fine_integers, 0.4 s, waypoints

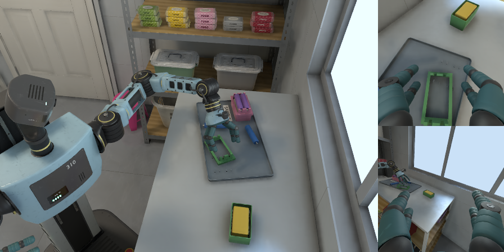R 413 -227 325, 51 86 -7, 85 -49 22, 112, tips 19 -66 131, 19 66 131, -19 66 131, -19 -66 131. L 405 497 89, 59 -26 -77, -40 -91 0, 83, tips 19 49 131, 19 -49 131, -19 -49 131, -19 49 131. Base. Camera 833 -207 987, -46 54 -70, 77 64 -1
41272,-22713,32541,-15990,-11554,-16887,11170,1858,-6585,13116,1857,6570,13121,-1857,6570,13121,-1857,-6569,13122,40548,49654,8883,27659,-5828,10030,8251,1858,4930,13116,1857,-4941,13105,-1857,-4947,13106,-1857,4927,13094,0,0,0

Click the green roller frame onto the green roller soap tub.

41308,-22711,32527,-16009,-11544,-16875,11170,1858,-6583,13116,1857,6567,13123,-1857,6567,13123,-1857,-6567,13123,39243,50813,8032,27293,-6653,9837,8244,1858,4912,13041,1857,-4921,13085,-1857,-4920,13065,-1857,4964,13090,-9,3,0
